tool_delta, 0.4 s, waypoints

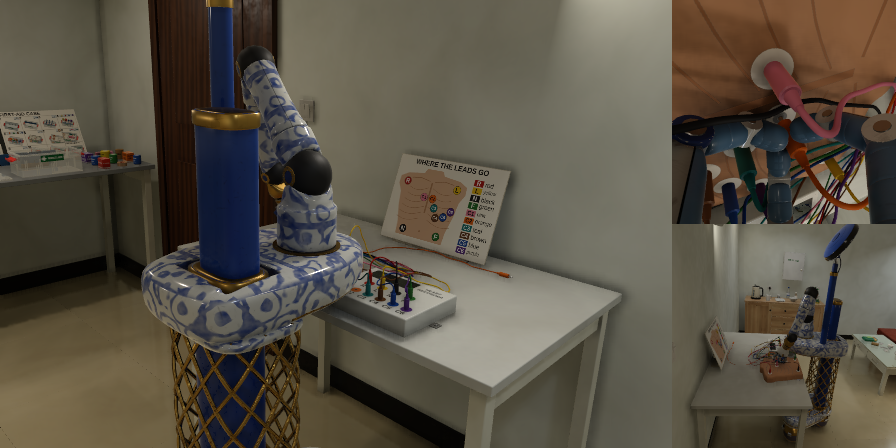R -64 552 1653, 42 90 6, 90 -43 12, 5, tips 0 -6 129, 11 7 133, -13 3 134. Base. Camera 614, 1 28 96, 100 -3 0

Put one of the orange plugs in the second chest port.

R500500500500500500508t500489504i503502499m497505499 B500500500
